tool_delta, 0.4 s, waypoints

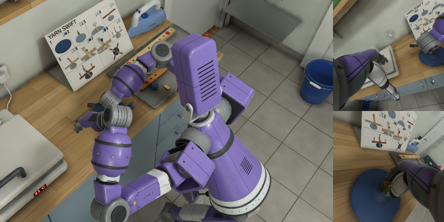R -144 1397 1048, 0 100 0, -1 0 100, 22, tips 12 27 124, 24 63 125, 6 64 125, -10 43 56. L -155 1129 740, 0 100 0, 87 0 -50, 96, tips 15 12 123, 21 -106 124, 4 -106 125, -13 -107 122. Base. Camera 1465, 6 80 60, 100 -8 0

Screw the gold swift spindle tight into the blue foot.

R501499499500500513486t508519495i498491497m500492497r500500500 L500500500500500500500 B500500500
